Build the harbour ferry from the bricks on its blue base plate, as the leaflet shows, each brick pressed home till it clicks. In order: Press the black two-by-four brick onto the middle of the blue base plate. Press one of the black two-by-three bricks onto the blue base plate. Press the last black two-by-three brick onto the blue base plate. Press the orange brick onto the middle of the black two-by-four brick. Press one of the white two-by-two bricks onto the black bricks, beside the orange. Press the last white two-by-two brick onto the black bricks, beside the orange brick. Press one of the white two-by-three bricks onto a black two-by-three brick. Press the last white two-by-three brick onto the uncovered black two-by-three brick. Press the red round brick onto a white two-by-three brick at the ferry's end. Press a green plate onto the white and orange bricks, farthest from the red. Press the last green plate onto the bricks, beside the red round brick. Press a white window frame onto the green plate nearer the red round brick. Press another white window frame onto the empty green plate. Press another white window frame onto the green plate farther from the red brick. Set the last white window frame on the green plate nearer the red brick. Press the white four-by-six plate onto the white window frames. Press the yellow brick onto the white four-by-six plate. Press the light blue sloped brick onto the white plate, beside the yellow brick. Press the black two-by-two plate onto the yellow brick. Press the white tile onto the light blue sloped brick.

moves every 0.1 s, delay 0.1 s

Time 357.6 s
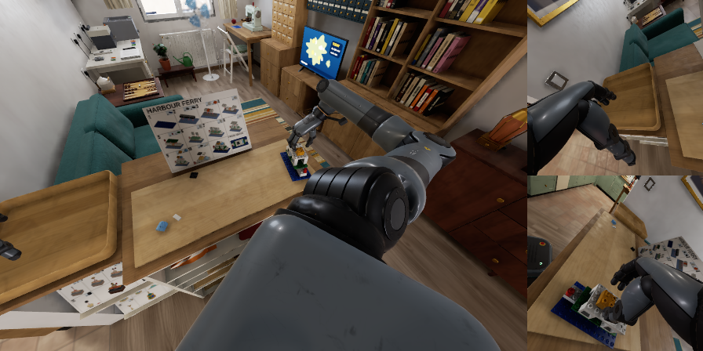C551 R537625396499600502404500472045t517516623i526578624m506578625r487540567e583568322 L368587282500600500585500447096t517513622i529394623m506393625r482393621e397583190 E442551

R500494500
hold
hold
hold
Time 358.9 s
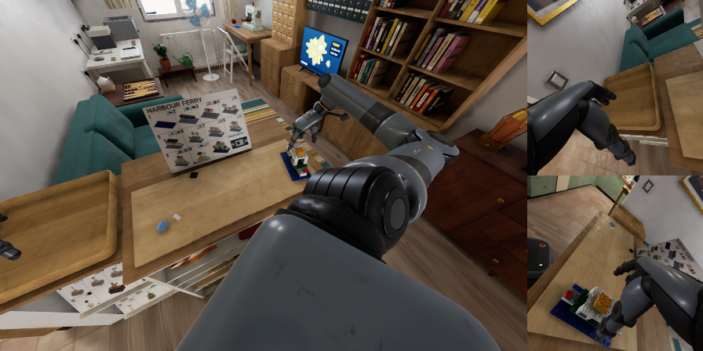C551 R537622396499600501404500472070t516487622i529605623m506544576r487540567e583567322 L368586282500600500585500447096t517513622i529394623m506393625r482393621e397583190 E442551

hold
hold
hold
R491500501500498500500t500512502i499491501
R481500502500496500500t500517502i498485501
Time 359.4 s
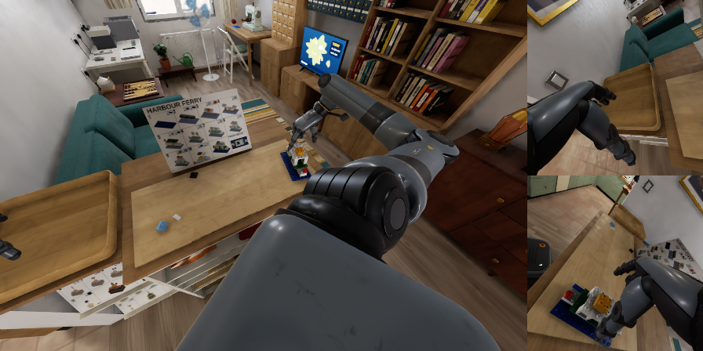C551 R537622396499600501404500472071t516487622i529605624m506544575r487540567e583567322 L368586282500600500585500447096t517513622i529394623m506393625r482393621e397583190 E442551

R467501503500493500500t500517502i498485501
R457503502500491500500t500513500i499488500
R450505500500490500500t500512500i499488500e481498522
R447508498500491501500t500506500i499489500e479499522
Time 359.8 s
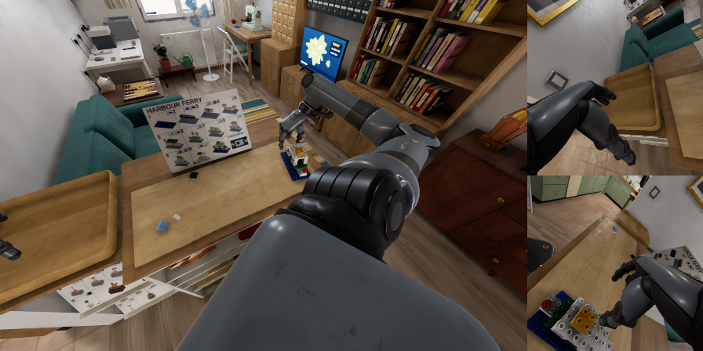C551 R522623397499600501408500462042t517506624i527587625m506544575r487540567e578568328 L368586282500600500585500447096t517513622i529394623m506393625r482393621e397583190 E442551

R446508495500491501500t500506500i499495500
R447508492500491501500i499496500
R447508489500492500500t500502500i500498500
R448508487500492500500t500501500
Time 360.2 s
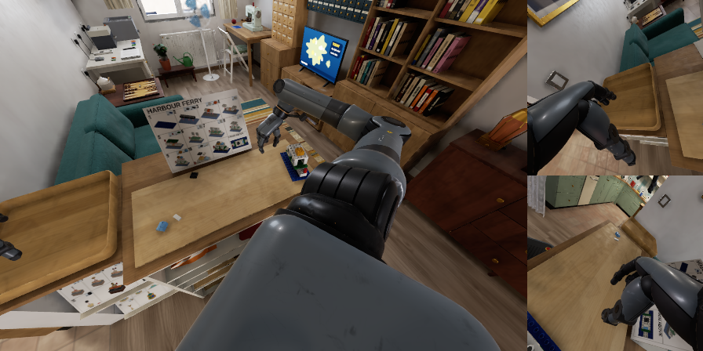C551 R499627395499600500414499450031t517513624i526578625m506544575r487540567e569569337 L368587282500600500585500447096t517513622i529394623m506393625r482393621e397583190 E442551

R448507485500492501500i500497500
R449507482500492501500t500507499i499492499m500500498r500500498
R450507479500492501500t500501500i500501500m500499500r500500501
R452507477500493501500i500503500r500500501
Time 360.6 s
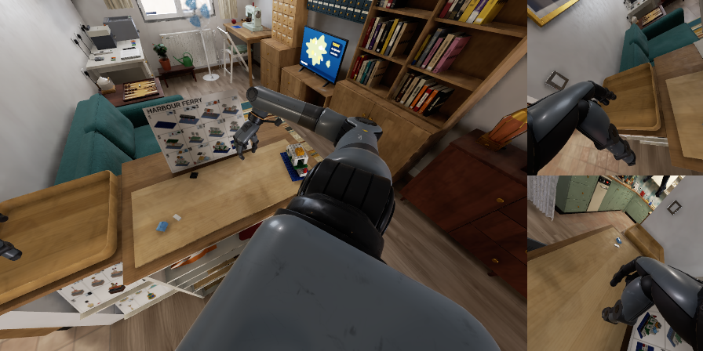C551 R477631388500600500420500439025t517517623i526573625m506544574r487540566e558573343 L368587282500600500585500447096t517513622i529394623m506393625r482393621e397583190 E442551

R453507474500493501500m500500501r500500501
R454507472500492501500
R455507470500492501500e473511506
R457507467500492501500
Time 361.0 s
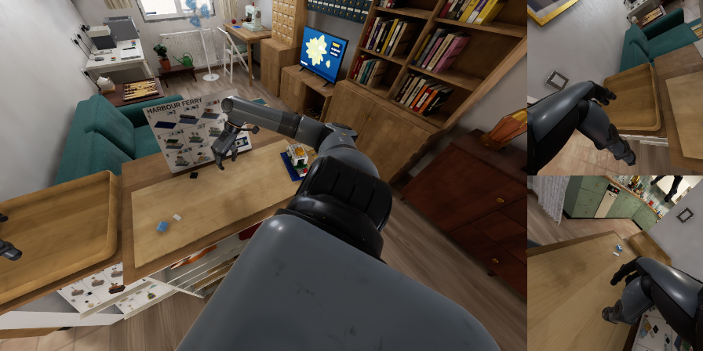C551 R457634377499600499428499431029t517515624i526577625m506544575r487540567e546579346 L368587282500600500585500447096t517513622i529394623m506393625r482393621e397583190 E442551

R459507465500492500500
R461507463500492500500
R463507461500492501500
R465508460500492501500
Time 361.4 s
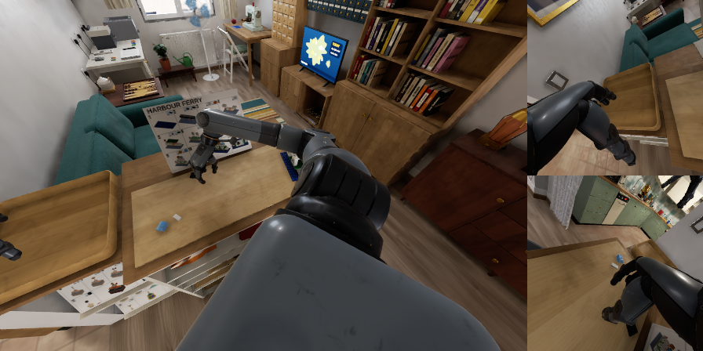C551 R440637361499600499437499422029t517515624i526577625m506544575r487540567e534584347 L368587282500600500585500447096t517513622i529394623m506393625r482393621e397583190 E442551

R467508458500491501500
R469508457500491500500
R471509455500490500500
R472510455500490501500
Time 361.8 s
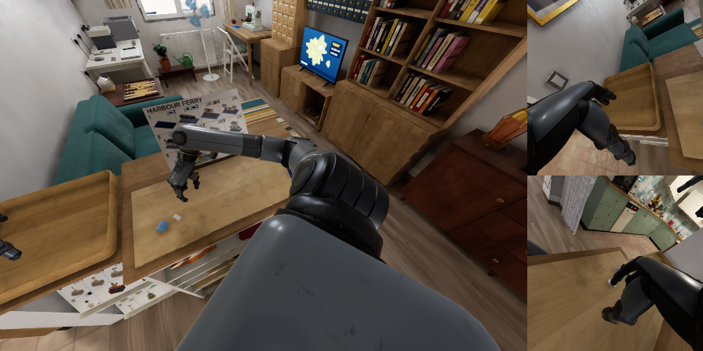C551 R426641343500600499448499415029t517515624i526577625m506544575r487540567e523589345 L368587282500600500585500447096t517513622i529394623m506393625r482393621e397583190 E442551

R469510458499490501500
R464509464499490500500
R462508471500490500500
R464507477500492500500
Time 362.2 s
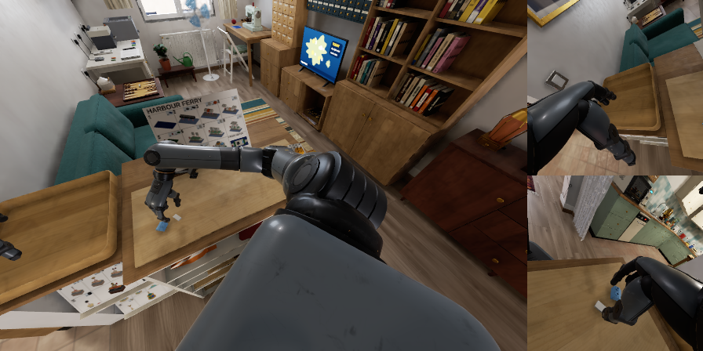C551 R411645326500600498462498408029t517515624i526578625m506544575r487540567e507594341 L368587282500600500585500447096t517513622i529394623m506393625r482393621e397583190 E442551

R472506484500495501500
R482504489500497501500
R492501495500498501500
hold
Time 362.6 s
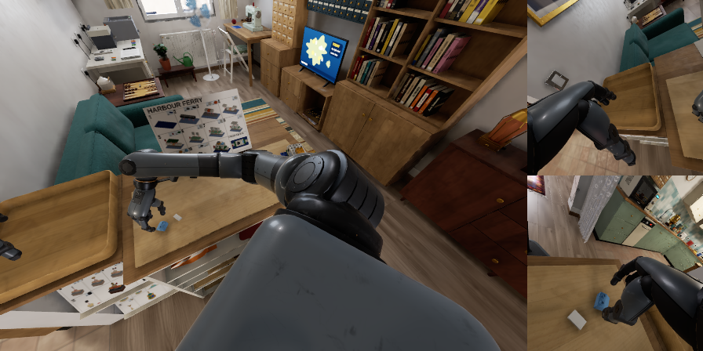C551 R401647320500600498469498405029t517515624i526578625m506544575r487540567e494593336 L368587282500600500585500447096t517513622i529394623m506393625r482393621e397583191 E442551

hold
hold
hold
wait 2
R499508501500501499500
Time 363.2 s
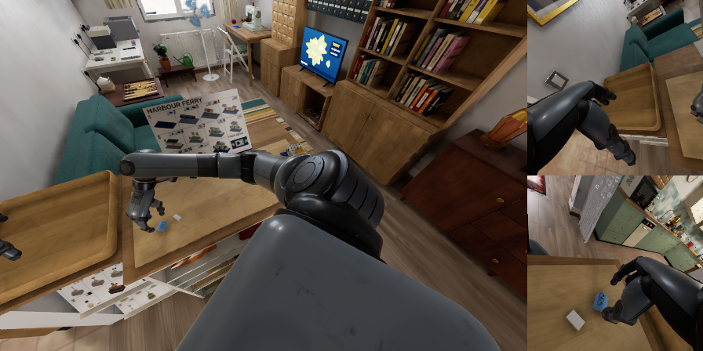C551 R401647320499600498469498405029t517515624i526578625m506544575r487540567e493593336 L368587282500600500585500447096t517513622i529394623m506393625r482393621e397583190 E442551

R499516502
R499519501500501500500
R499517500
R500512500
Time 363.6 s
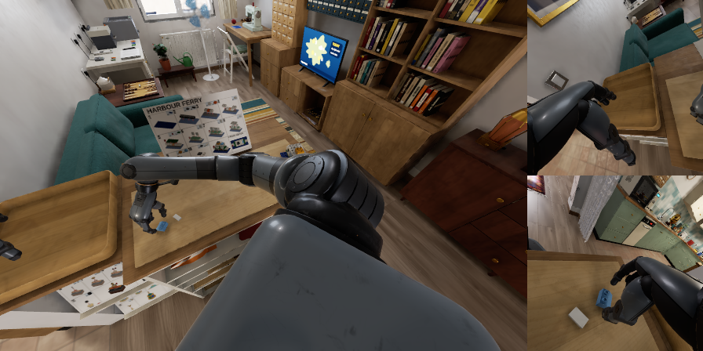C551 R400653320500600498468498405029t517515624i526578625m506544575r487540567e492594334 L368587282500600500585500447096t517513622i529394623m506393625r482393621e397583190 E442551

R500507500
R500504500
hold
hold
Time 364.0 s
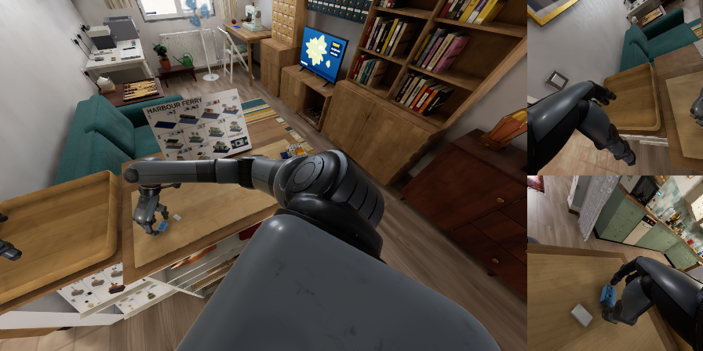C551 R400657320500600498468498405029t517515624i526578625m506544575r487540567e491595333 L368587282500600500585500447096t517513622i529394623m506393625r482393621e397583190 E442551

Rt500504500i500497500
Rt500506500i499495500
Rt500506500
Rt500505500i499495500
Rt500505500i499495500
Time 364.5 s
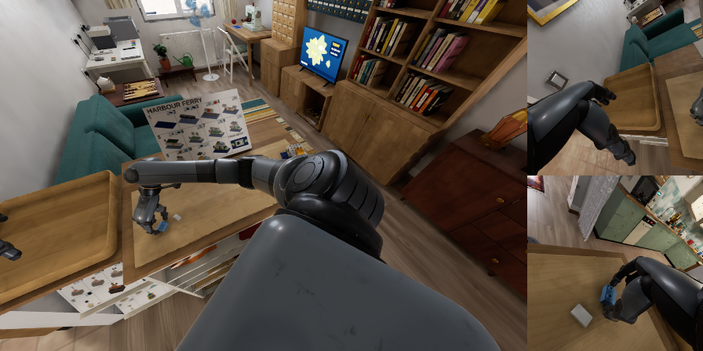C551 R400657320500600498468498405022t517520624i526573625m506544575r487540567e491595333 L368587282500600500585500447096t517513622i529394623m506393625r482393621e397583190 E442551

Ri499495500
Rt500505500i499495500
Rt500501500i500499500
Rt501506499i500494499m500500499r500500499
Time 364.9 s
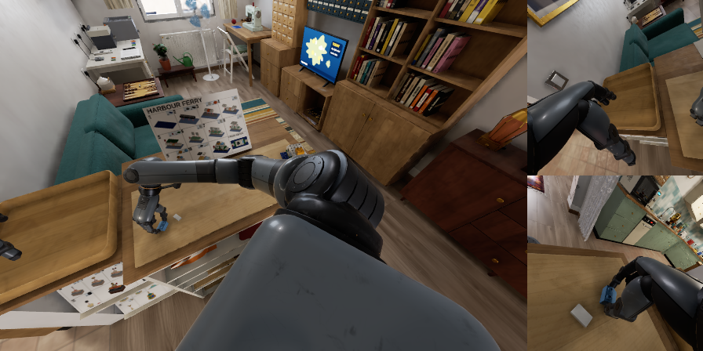C551 R400657320500600498468498405015t517524624i525569625m506544575r487540567e491595333 L368587282500600500585500447096t517513622i529394623m506393625r482393621e397583190 E442551

Rt501512497i499489497m500500497r500500497
Rt502516495i499484495
Rt502515496i499485495m500500497r500500497
Rt503516496i499484495m500500497r500500497
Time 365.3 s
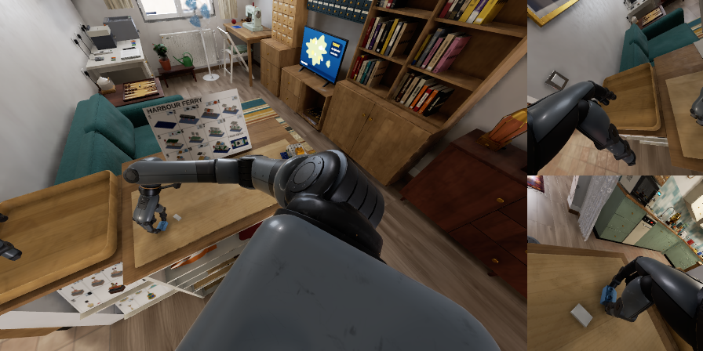C551 R400657320500600498468498405013t516526623i525567625m506544572r487540564e491595333 L368587282500600500585500447096t517513622i529394623m506393625r482393621e397583190 E442551

Rm500500497r500500497
Rm500500497r500500497
R501499499m500500497r500500497
R501492500
